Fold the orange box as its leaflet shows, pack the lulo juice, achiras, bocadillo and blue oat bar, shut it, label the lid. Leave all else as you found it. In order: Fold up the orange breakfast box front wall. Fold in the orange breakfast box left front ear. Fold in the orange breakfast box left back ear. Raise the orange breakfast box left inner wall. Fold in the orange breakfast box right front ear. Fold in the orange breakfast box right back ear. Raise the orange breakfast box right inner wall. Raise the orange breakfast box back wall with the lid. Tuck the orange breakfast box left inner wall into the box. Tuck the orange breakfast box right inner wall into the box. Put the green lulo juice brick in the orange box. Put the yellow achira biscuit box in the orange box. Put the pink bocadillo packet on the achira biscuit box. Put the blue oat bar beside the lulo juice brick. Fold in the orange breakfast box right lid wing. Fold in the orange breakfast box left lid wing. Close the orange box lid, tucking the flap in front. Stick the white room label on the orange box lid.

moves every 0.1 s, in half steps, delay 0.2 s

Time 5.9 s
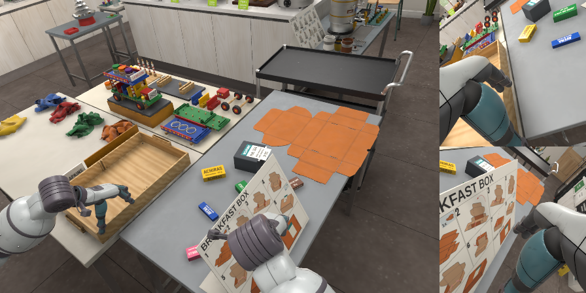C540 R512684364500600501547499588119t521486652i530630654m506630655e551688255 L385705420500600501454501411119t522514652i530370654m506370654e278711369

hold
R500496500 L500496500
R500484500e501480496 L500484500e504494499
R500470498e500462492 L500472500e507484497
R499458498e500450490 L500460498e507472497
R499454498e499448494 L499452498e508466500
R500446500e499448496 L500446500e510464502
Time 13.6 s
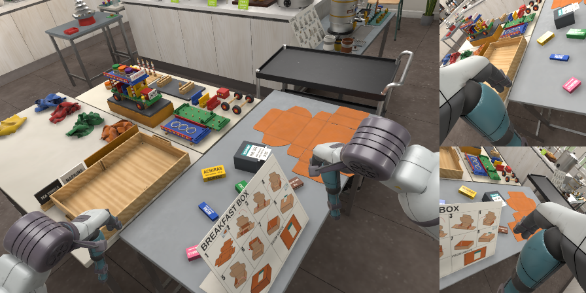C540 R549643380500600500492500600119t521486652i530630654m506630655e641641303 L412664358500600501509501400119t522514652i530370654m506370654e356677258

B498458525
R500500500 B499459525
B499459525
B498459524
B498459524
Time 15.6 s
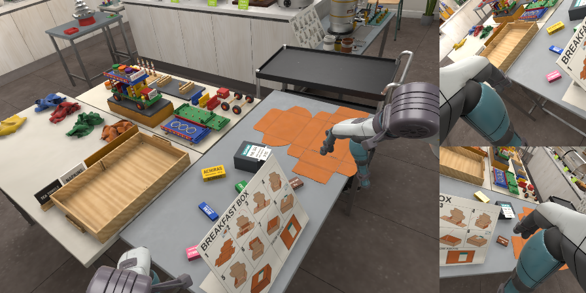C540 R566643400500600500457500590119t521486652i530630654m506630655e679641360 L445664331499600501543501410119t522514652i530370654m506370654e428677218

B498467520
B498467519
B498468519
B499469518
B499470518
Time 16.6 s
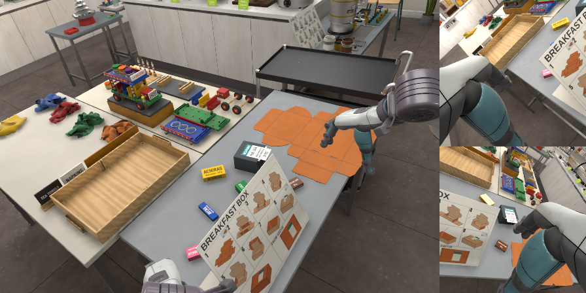C540 R571643409500600500445500584119t521486652i530630654m506630655e688641385 L461664324499600501555501417119t522514652i530370654m506370654e459677209

B499476515
B499477514
B499477513
B498478512
B498480512
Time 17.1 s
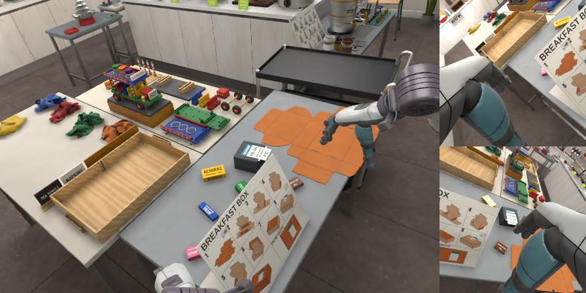C540 R572643413500600500441500581119t521486652i530630654m506630655e691641396 L466664322499600501560501420119t522514652i530370654m506370654e471677207

B499482511
B499483511
B499483510
B499484509
B500486508
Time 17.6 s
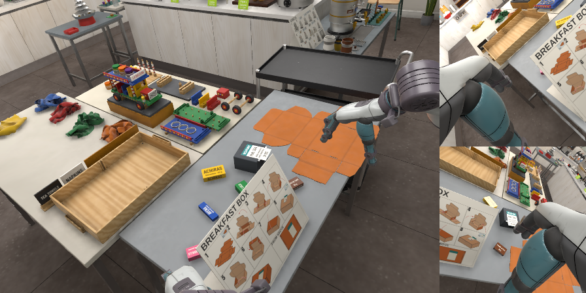C540 R572643416500600500437500578119t521486652i530630654m506630655e692641403 L471665320499600501563501422119t522514652i530370654m506370654e481677206

B500487508
B499488507
B499490506
B499491505
B499492505
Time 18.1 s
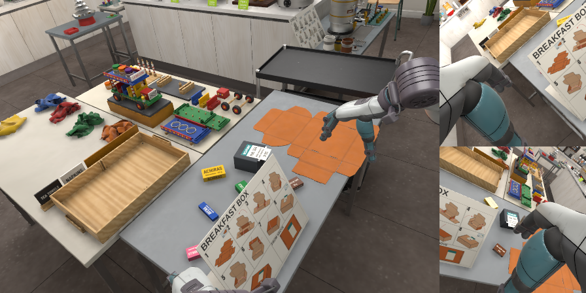C540 R573643418500600500435500576119t521486652i530630654m506630655e693641409 L475665320499600501565501424119t522514652i530370654m506370654e487677206

B500494504
B500495503
B500496502
B500497502
hold
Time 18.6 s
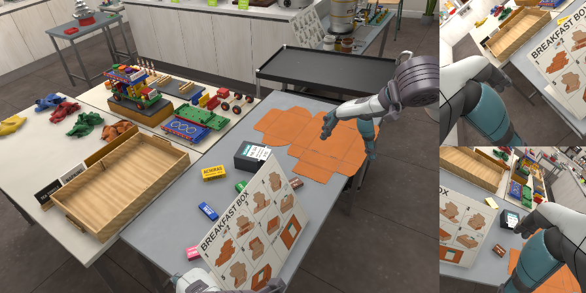C540 R573643419500600500434500575119t521486652i530630654m506630655e693641411 L476665319499600501566501425119t522514652i530370654m506370654e490677206

hold
B500498500
B501496500
B501493501
B501491501
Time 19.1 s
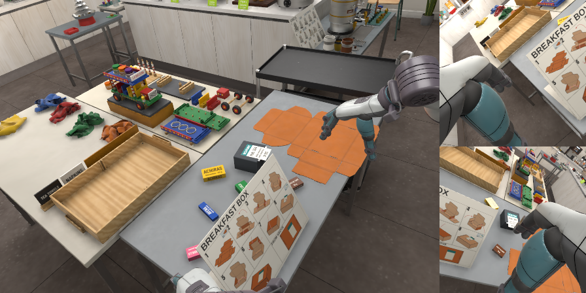C540 R573643419500600501434500575119t521486652i530630654m506630655e694641412 L477665320499600501566501425119t522514652i530370654m506370654e491677206

B502489501
B503487501
B503484501
B503482501
B503481501
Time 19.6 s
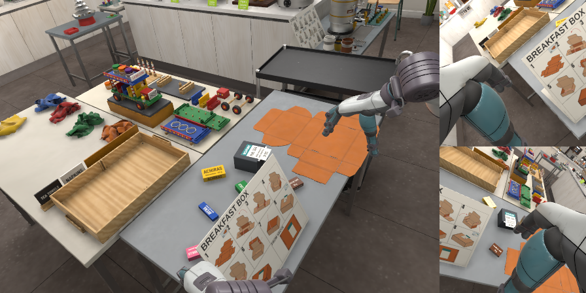C540 R577643424500600501434500575119t521486652i530630654m506630655e697641418 L480665324499600501566501425119t522514652i530370654m506370654e495677211

B503479502
B504477502
B505475502
B505473502
B505472503
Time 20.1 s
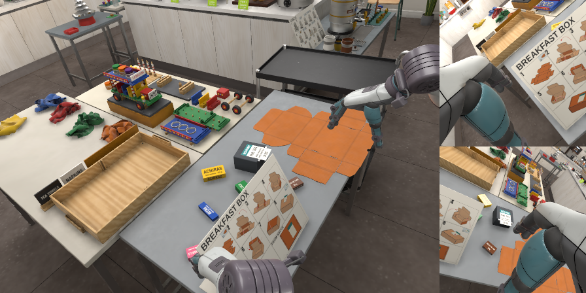C540 R583643433500600501433500574119t521486652i530630654m506630655e704641427 L487664332499600501567501426119t522514652i530370654m506370654e503677219

B505470503
B505469502
B506467502
B506466503
B506465503
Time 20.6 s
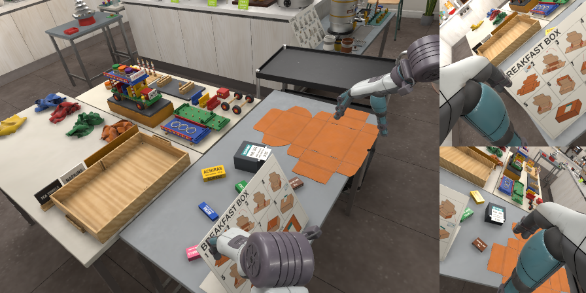C540 R592643445500600501433500574119t521486652i530630654m506630655e712641441 L497664344499600501568501426119t522514652i530370654m506370654e514677231

B506464503
B507463503
B507462503
B507461503
B507460503
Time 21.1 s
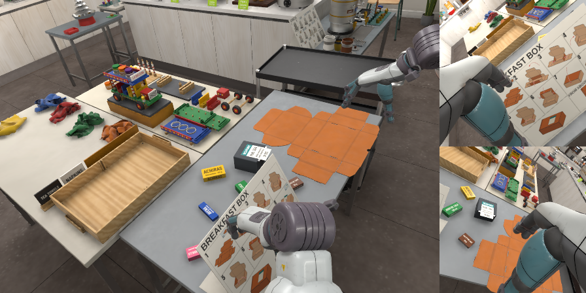C540 R602643461500600501432500573119t521486652i530630654m506630655e722641457 L508664358499600501568501427119t522514652i530370654m506370654e526677245

B507460503
B507460504
B507460504
B507460503
B507460503
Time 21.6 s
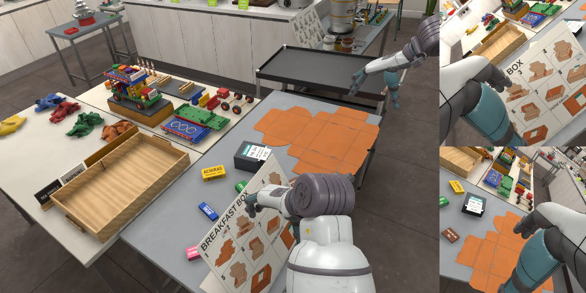C540 R613643477500600500431500572119t521486652i530630654m506630655e733641476 L521664374499600501569501428119t522514652i530370654m506370654e540677261

B507459503
B507460503
B507460503
B507461504
B507461504
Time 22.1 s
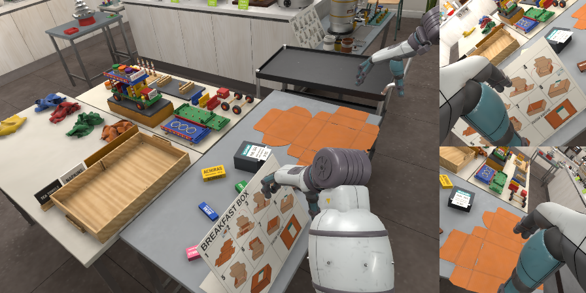C540 R625643495500600500430500571119t521486652i530630654m506630655e745641494 L533664390499600501570501429119t522514652i530370654m506370654e554677277

B507462503
B507463503
B507464503
B506465503
B506467502
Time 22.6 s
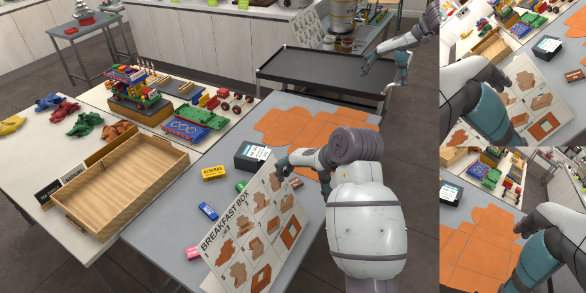C540 R634643511500600500429500570119t521486652i530630654m506630655e754641512 L544664405499600501571501430119t522514652i530370654m506370654e566677292

B505468502
B505469502
B505471503
B505472503
B505474502
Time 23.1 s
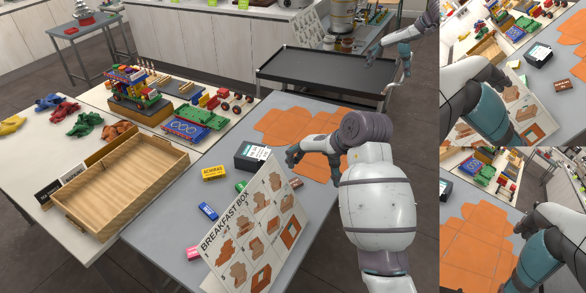C540 R643643524500600500428500570119t521486652i530630654m506630655e763641526 L554664417499600501572501430119t522514652i530370654m506370654e577677305

B505476502
B504478502
B503479502
B503481501
B503483501
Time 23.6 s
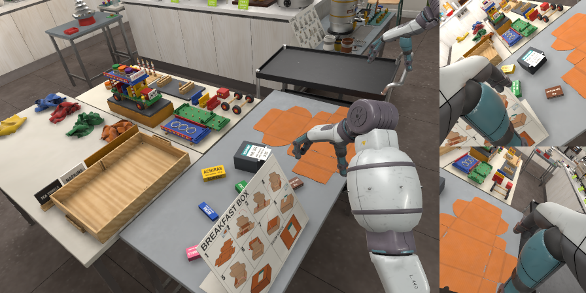C540 R648643534500600500428500569119t521486652i530630654m506630655e769641538 L560665427499600501572501431119t522514652i530370654m506370654e584677315

B503486501
B502488501
B502490501
B501492501
B501494501
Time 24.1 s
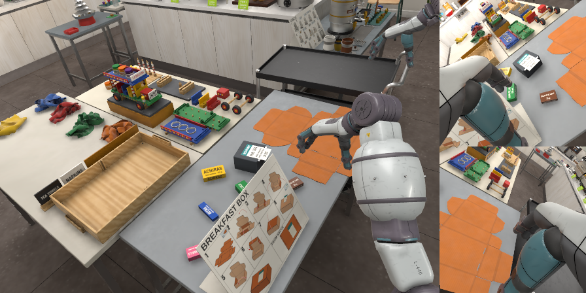C540 R652643540500600500428500569119t521486652i530630654m506630655e772641544 L564665433499600501573501431119t522514652i530370654m506370654e589677321

B501496500
hold
hold
hold
hold
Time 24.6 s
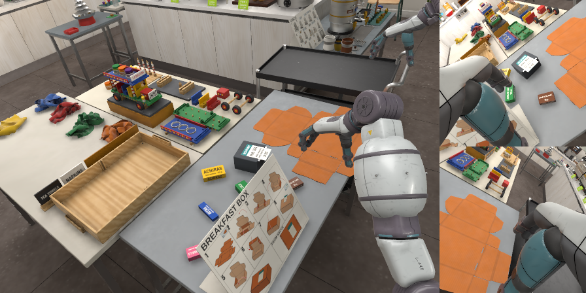C540 R653643542500600500428500569119t521486652i530630654m506630655e773641546 L565664434499600501573501431119t522514652i530370654m506370654e590677322

hold
hold
hold
R498500500
R497502497498500501500
